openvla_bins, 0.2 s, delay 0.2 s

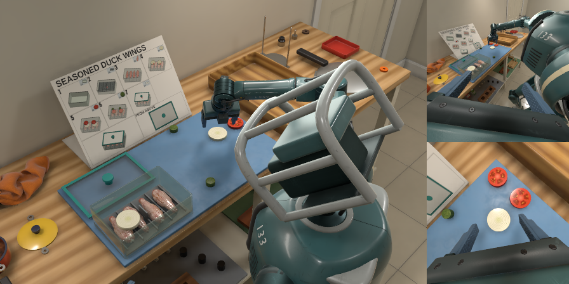R 18 -66 1552, -7 39 92, 99 -11 12, 88. L -88 274 790, 20 -31 93, 92 38 -7, 110. Base. Camera 1921, 0 -75 -66

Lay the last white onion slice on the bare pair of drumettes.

127 138 141 128 128 128 204 128 128 128 128 128 128 255 128 128 128
